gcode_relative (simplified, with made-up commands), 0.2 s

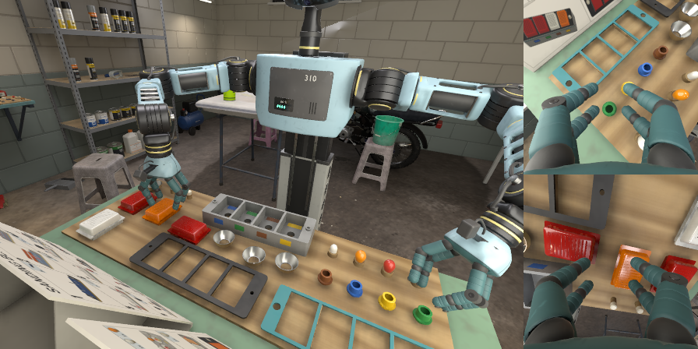R 480 -223 86, 0 0 -100, 23 -97 0, 53, tips 19 -35 131, 19 34 131, -19 34 131, -19 -34 131. L 482 395 95, 42 -45 -79, -73 -68 0, 32, tips 19 24 131, 19 -24 131, -19 -24 131, -19 24 131. Base. Camera 878 236 464, -81 -37 -47, -43 90 4

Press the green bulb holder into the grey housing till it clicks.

T1 G91 G1 X0.0 Y0.0 Z0.0 A0.0 B0.0 C0.0 S53.0
T2 G91 G1 X0.6 Y-0.2 Z-3.9 A0.0 B0.0 C0.0 S33.0
